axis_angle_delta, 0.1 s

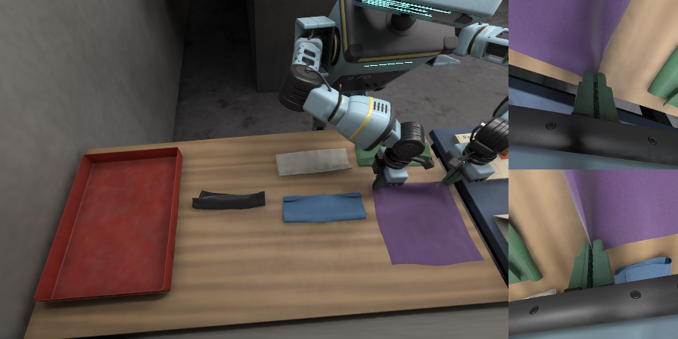R 553 -102 881, 10 0 -100, 99 -8 10, 3. L 565 125 882, 10 -1 -99, -99 -6 -10, 3. Base. Camera 878 -507 1597, -51 1 -86, 8 100 -4

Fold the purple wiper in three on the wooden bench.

right position: -2.0 -0.1 0.3; rotation: 0.00 0.00 1.00 0.5; gripper: 0.4
left position: -2.2 0.1 0.3; rotation: 0.40 -0.09 -0.91 0.3; gripper: 0.4
base: 0.0 0.0 0.0
